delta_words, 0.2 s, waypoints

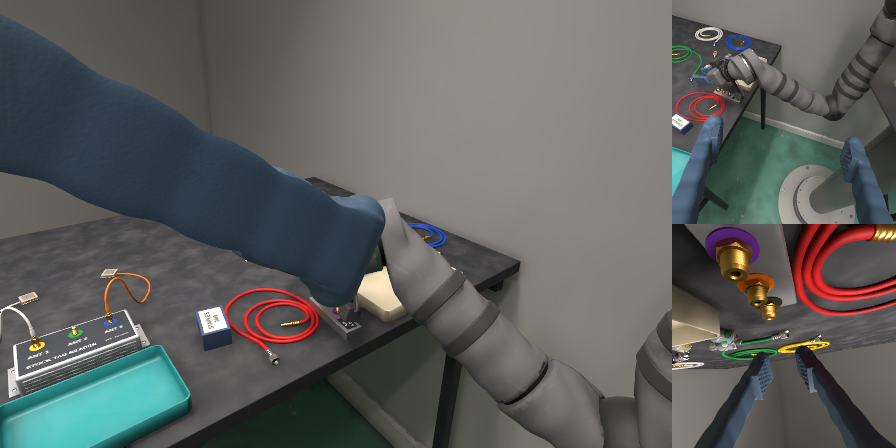R -50 339 639, -42 52 74, -87 0 -49, 26. L -51 52 154, 52 57 64, 76 3 -64, 124. Camera 396, 1 39 92, 100 -1 0

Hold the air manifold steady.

R right 3 up 14 ccw 2 L right 0
